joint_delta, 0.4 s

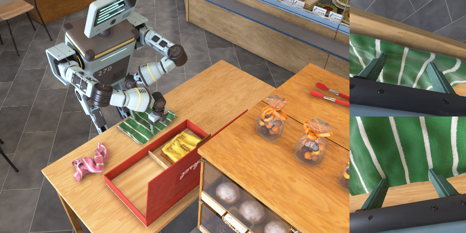R joints 114 3 -115 78 -81 67 -111, 488 17 27, -5 0 -100, -5 100 0, 82. L joints 112 7 -118 125 57 -78 130, 323 11 27, 29 -1 -96, -6 100 -3, 82. Torso joints 435. Base. Camera 1582 -834 1433, -54 48 -69, 68 73 -2

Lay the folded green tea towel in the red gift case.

R495499498497497497499500 L496499498495496502498500
